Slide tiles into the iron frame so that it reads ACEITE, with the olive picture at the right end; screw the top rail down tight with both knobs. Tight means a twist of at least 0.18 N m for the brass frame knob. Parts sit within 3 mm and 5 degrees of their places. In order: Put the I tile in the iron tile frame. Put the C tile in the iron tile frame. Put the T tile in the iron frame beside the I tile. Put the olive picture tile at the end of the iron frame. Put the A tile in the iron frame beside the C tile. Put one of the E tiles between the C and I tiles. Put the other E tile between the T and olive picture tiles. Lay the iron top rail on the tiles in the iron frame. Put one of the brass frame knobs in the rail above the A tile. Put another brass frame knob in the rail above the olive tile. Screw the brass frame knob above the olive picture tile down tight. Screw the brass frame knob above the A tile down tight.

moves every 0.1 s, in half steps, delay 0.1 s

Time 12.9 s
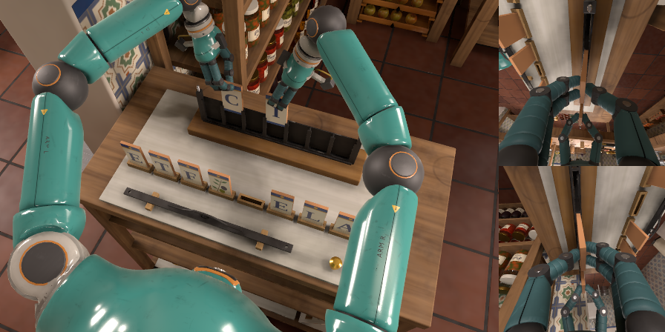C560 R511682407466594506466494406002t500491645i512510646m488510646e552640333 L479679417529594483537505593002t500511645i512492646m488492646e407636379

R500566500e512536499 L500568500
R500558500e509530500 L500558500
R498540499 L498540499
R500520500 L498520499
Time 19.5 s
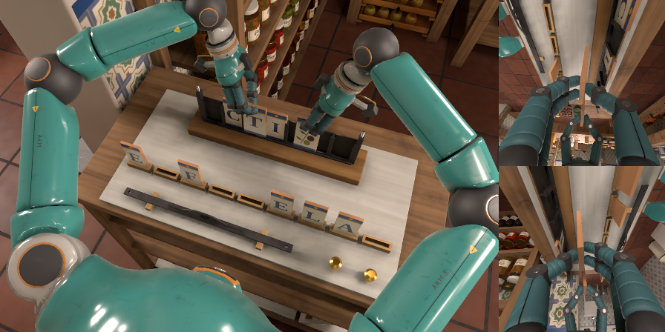C560 R529670382466594508466496406002t500489645i512508646m488508646e581637314 L496667393530594483538504593002t500511645i512492647m488491647e407630377

R580468524e496482500 L594468519500500500500
R577474529e487482507 L585474526
R562480532 L569480531
R544492532 L547494531
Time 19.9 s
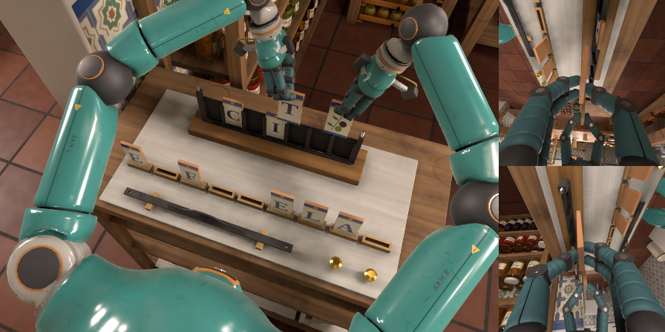C560 R548663388465593508466495406002t500489645i512508646m488508646e579633314 L517660398530594482538505592002t500511645i512492647m488491647e437626374

R523514521 L523512521
R508520511 L510520512
R501518503 L503516504
L500508500
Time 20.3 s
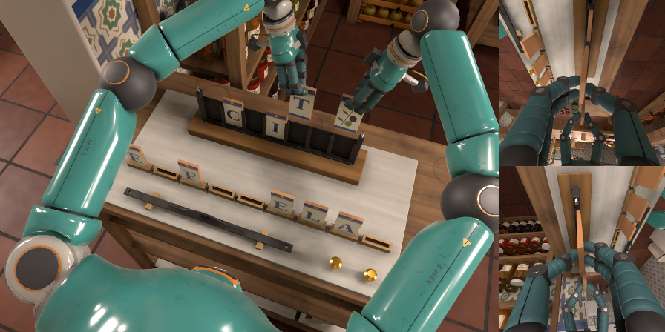C560 R551666391466594507466495406002t500489645i512508646m488508646e577634316 L520663401530594483538505592002t500511645i512492647m488491647e442628372

R500500500
R500500500500498500500
R500500500
hold
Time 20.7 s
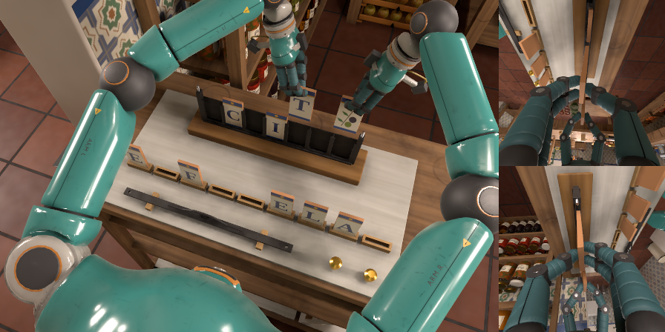C560 R551667391466594507466495406002t500489645i512508646m488508646e578634316 L520664401531594483538505593002t500511645i512492647m488491647e441628373

hold
R505502498 L503502504497498501500
R509506496503498499500 L504506509495496502500
R509516496 L503516506495498502500
R504526497 L502524501
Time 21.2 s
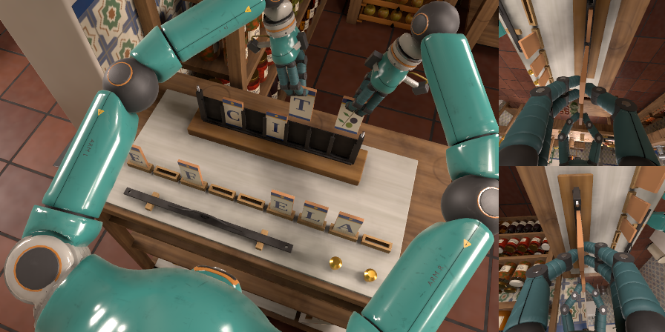C560 R552667390466594508467496406002t500489645i512508646m488508646e578635316 L520664402530593481536507593002t500511645i512492647m488491647e444629372

R503532499 L498530499
R503532499 L497532501
R503532499 L500532500
R501528498 L501528498
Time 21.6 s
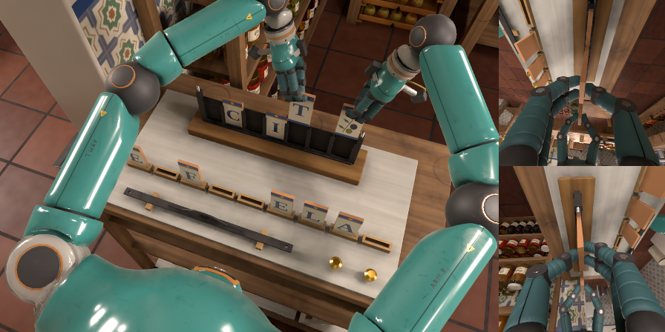C560 R553673390466594508467496406002t500489645i512508646m488508646e581639314 L520671402530593480536508593002t500511645i512492647m488491647e443632373

R500516500 L498516499
hold
L500498500
hold
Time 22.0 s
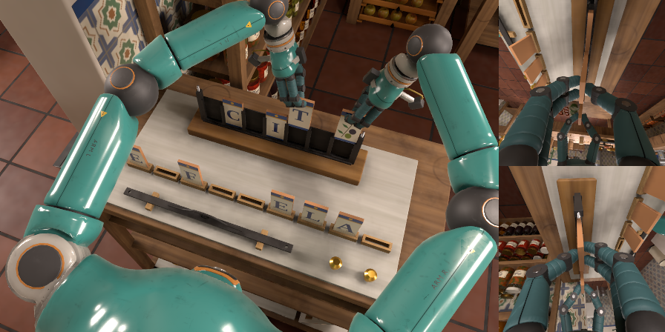C560 R553677390466594508467496406002t500489645i512508646m488508646e582641314 L520674402530593480536508593002t500511645i512492647m488491647e441634374

R500502500 L500502500
R500514500 L500514500
R500530500 L500530500
R500552500e510520494 L500550500
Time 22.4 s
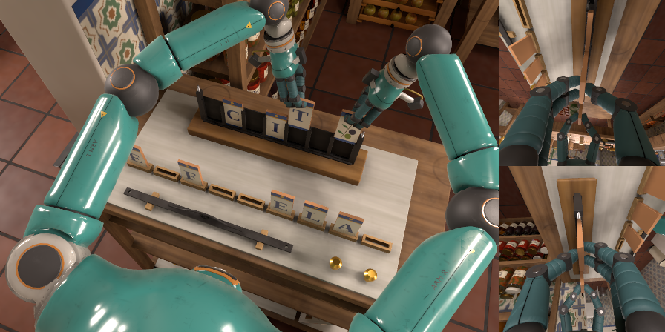C560 R553678390466594508467496406002t500489645i512508646m488508646e582641314 L521676402530593481536508593002t500511645i512492647m488491647e441635374

R500566500e512526490 L500566500
R500566500e510530494 L500568500
R502558501e506528497 L500558500
R502540501 L498538499
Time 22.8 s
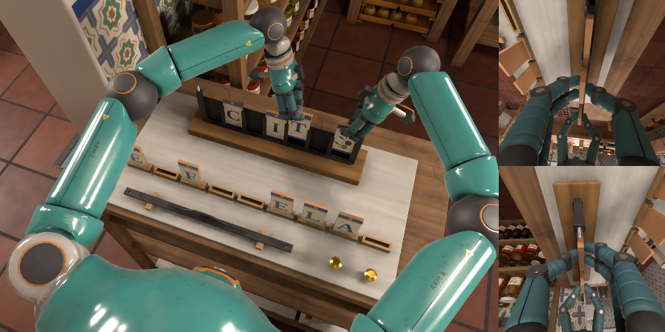C560 R553691390466594508467496406002t500489645i512508646m488508646e584647313 L521688402530593480536508593002t500511645i512492647m488491647e439641376

R501520498 L501518498
R501508498 L500508500t500480490m500517492
L500504500
hold
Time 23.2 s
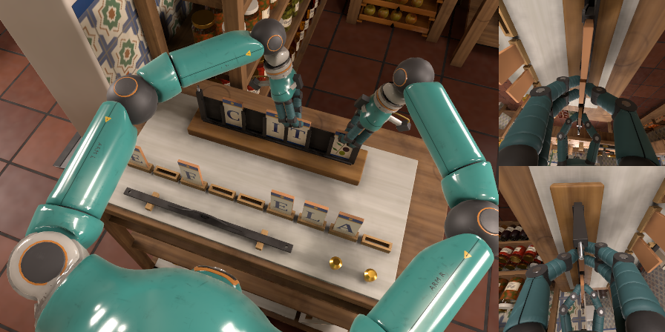C560 R553697390466594508467496406002t500489645i512508646m488508646e584649313 L521694402530593481536508593002t500511645i512492647m488491647e439644377

hold
Rt500510496i500492497m500493497 Lt500490495i500509496m500509496
Rt500499500i500499500m500499500 Lt500499500i500501500m500501500
Rt500498500i500501500m500501500 Lt500502500i500498500m500499500
R500500500t500497500i500503500m500503500 L501498498t500502500i500497500m500497500
R500498500t500497500i500504500m500504500 L503496499t500503500i500496500m500496500
R500492500t500492500i500510500m500510500 L502492501t500508500i500491500m500491500
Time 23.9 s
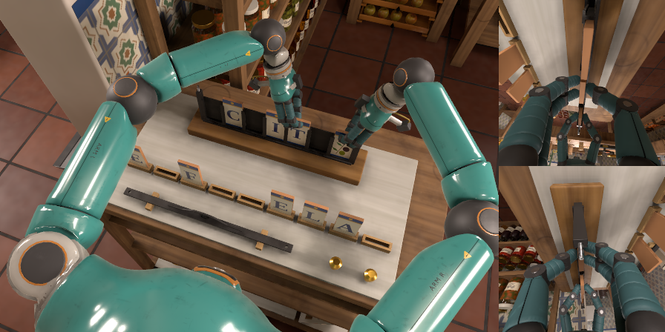C560 R553697390466594508467496406007t500486645i512510647m488510646e584650312 L520694402530593480536508593007t500514645i512490647m488489647e439644377

R500476500i500510500m500510500 L500480500t500510500i500490500m500490500
R501462498 L499466497t500506500
R506448492 L502450492
R516444481 L507446481
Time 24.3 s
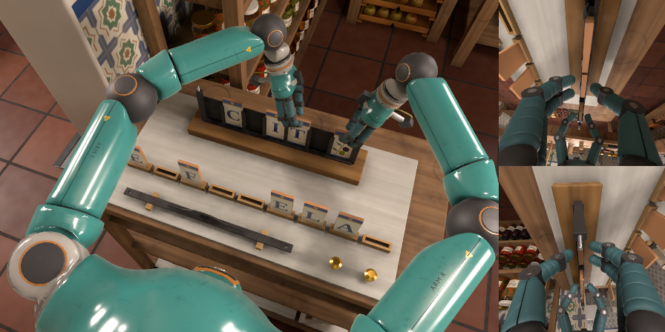C560 R553692390466594508467496406023t500479645i512519647m488519646e584648313 L521690402530593480536508593024t500522645i512481647m488481647e439642377

R535458459503502499500 L517464459502500501500
R552478439e549484435 L527488435503500499500
R564492429503504499500 L533502418503500499500
R564496429504504497500 L536508408503500499500
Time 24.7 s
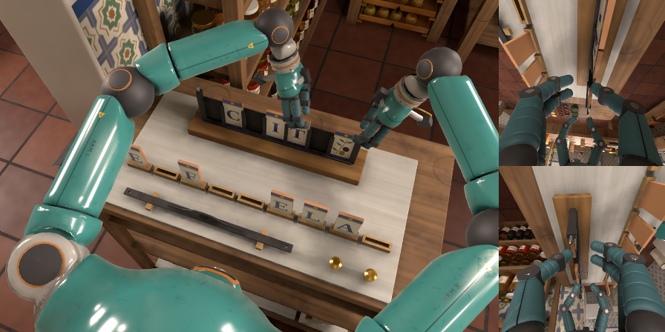C560 R562683380467594510466498406025t500478645i512521647m488521646e593643300 L525682391530594482536506593026t500522645i512479647m488479647e438637376

R550498443 L538510405503502499500
R535500459 L538510405503502499500e521486490
R518500478500500500500 L537510407503500499500e524484488
R507500490 L538512405e530490486
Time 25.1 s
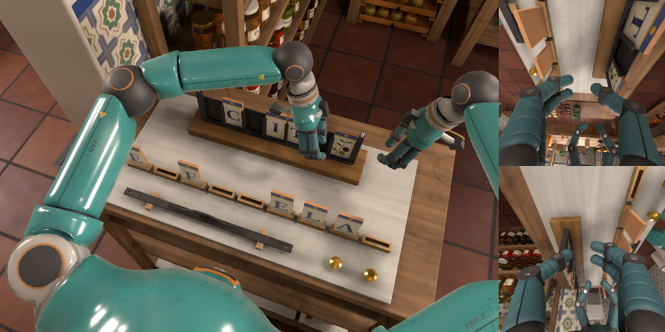C560 R571683369468594512464500407025t500478645i512521647m488521646e599642289 L533684371530594484537504593026t500522645i512479647m488479647e442634374

L538512405501500498500e538492484
L537512407503502499500e540490480
L535518410504502497500e543488477
L531526419e540498480
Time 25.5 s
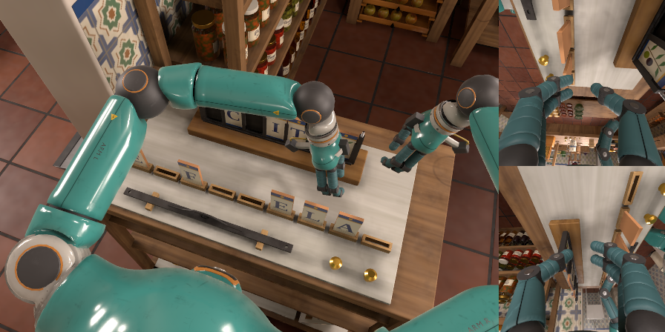C560 R571683368468594512464500407025t500478645i512521647m488521646e599642289 L541687351531594486537501593026t500522645i512479647m488479647e451632370

L521530443
L510532472500500500500
L505524491
L502512496
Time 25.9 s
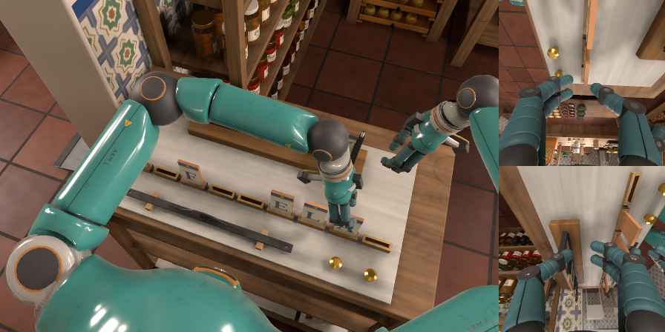C560 R571683368468594512464500407025t500478645i512521647m488521646e599642289 L545693340532594487537500593026t500522645i512479647m488479647e455633368

hold
hold
hold
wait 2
L503512504t500495500i500506500m500505500
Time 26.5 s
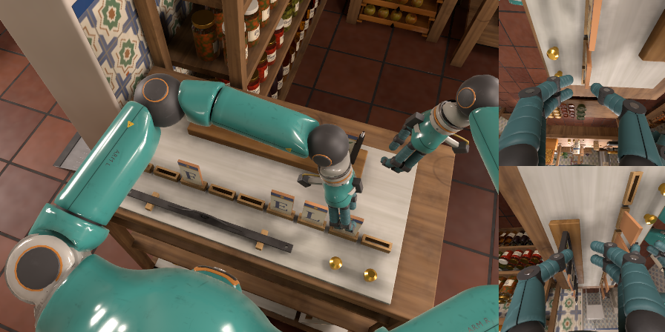C560 R571683368468594512464500407025t500478645i512521647m488521646e599642289 L545694340532594487537501593026t500522645i512479647m488479647e455634368

L505526507
L504536505t500495500m500505500
L501536503t500495500i500506500m500506500
L500526500t500495500i500506500m500505500
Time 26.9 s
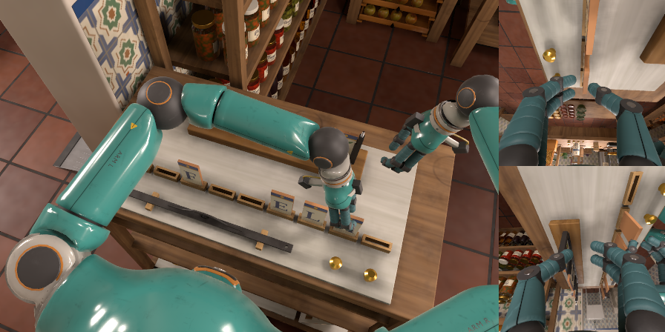C560 R571683368468594512464500407025t500478645i512521647m488521646e599642289 L546699341532594487537501593017t500517645i512484647m488483647e456637368

L500514500t500495500i500506500m500505500
L500508500t500495500i500506500m500506500
Lt500495500i500506500m500506500
Lt500501500i500501499m500506500
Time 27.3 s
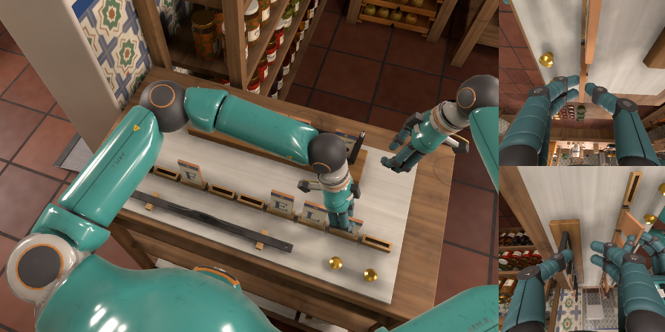C560 R571683368468594512464500407025t500478645i512521647m488521646e599642289 L546703341532594487537501593006t500512646i512490648m488489647e456639368

L500498500t500495498i500505498m500504498
L500486500t500487494i500511495m500509496
L499472502t500478489i500516493m500513493
L498456508t500478488i500517492m500515492
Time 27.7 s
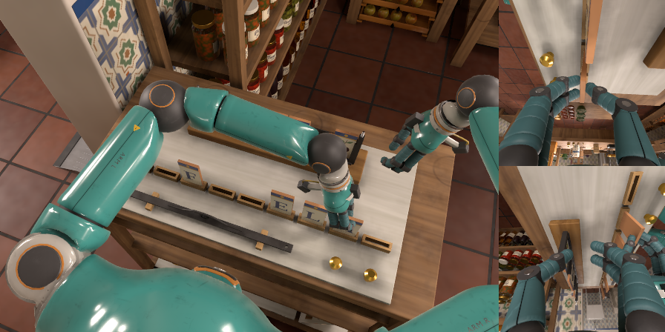C560 R571683368468594512464500407025t500478645i512521647m488521646e599642289 L546701341532594487537501593003t500512646i512491647m488491647e456637368

L494446520i500517492m500516492
L483444541t500479489i500518492
L471448559
L452456570
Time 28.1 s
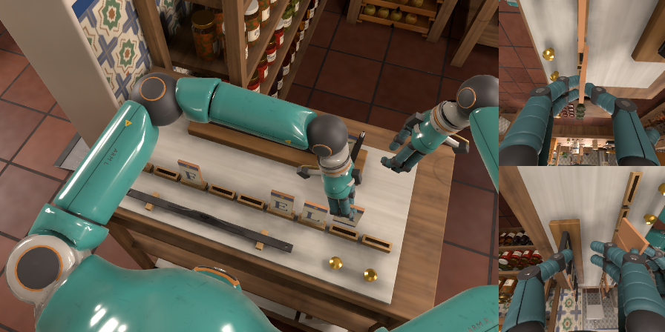C560 R572683368468594512464500407025t500478645i512521647m488521646e599642289 L543690347532594487537500593002t500510645i512491647m488491647e451633370

L436460571
R500500500 L426466570
L423470566497500501500
L421472565
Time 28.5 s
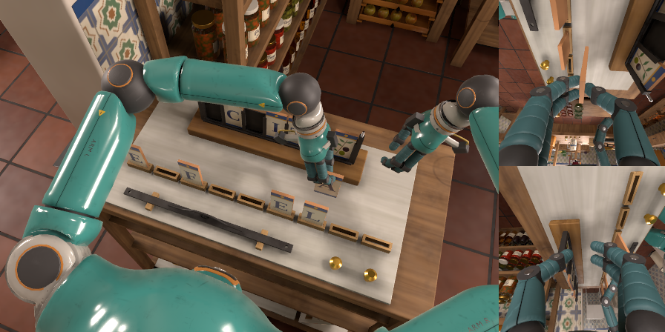C560 R571683368468594512464500407025t500478645i512521647m488521646e599642289 L531683360532594487537500593002t500510645i512492647m488491647e439631374

L421474565
L421474565
R498500499 L419472564497500501500
R484502496 L419472564
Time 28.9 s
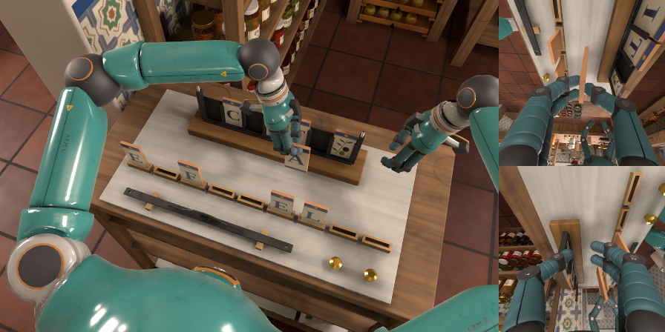C560 R571683368468594512464500407025t500478645i512521647m488521646e599642289 L512676376532594486537502593002t500510645i512492647m488491647e418631378

R465504493 L421474565e443490497
R439508487 L421474565499500502500
R418510480e500498500 L421472565
R406512476e498496504 L419472564497500501500
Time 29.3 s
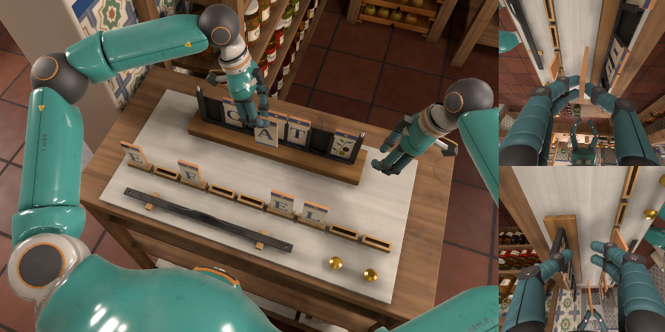C560 R564684367468594512464500407025t500478645i512521647m488521646e599643288 L497671388531594484537503593002t500510645i512492647m488491647e409629377

R402514476e494496511 L419472564
R398514476 L420472567
R398514476 L424474569499500502500
R400514475 L432478571
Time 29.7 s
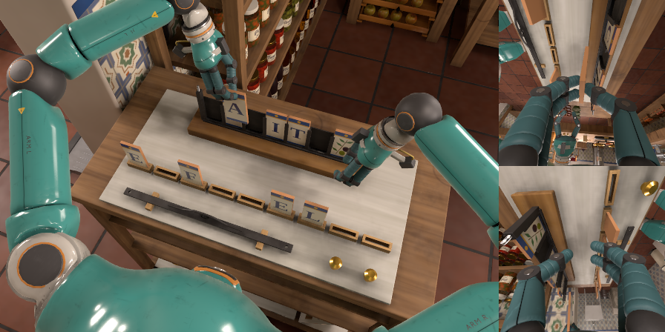C560 R540687361469594512464500407025t500478645i512521647m488521646e597642292 L478664404531593483537505593002t500510645i512492647m488491647e399629376

R400514475 L443478574
R404520477e475502543 L463484567
R414528480e477504540 L481494553499500502500
R440532485 L494510533
